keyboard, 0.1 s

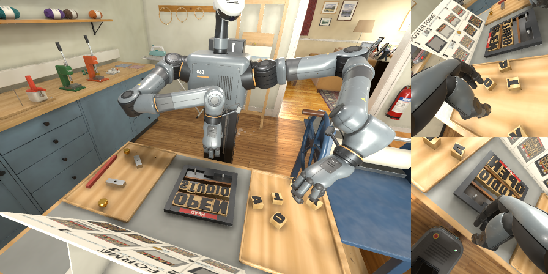R 53 457 601, 10 88 46, -18 47 -87, 15, tips 16 31 123, 25 63 125, 6 63 125, -13 40 67. L 305 426 358, 0 100 0, 93 0 37, 47, tips 17 -15 123, 26 -79 125, 6 -78 125, -13 -40 66. Base. Camera 538, 1 55 84, 100 -2 0

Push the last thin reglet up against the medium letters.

R> thumb 8 3 0 index 1 8 1 middle 0 2 0
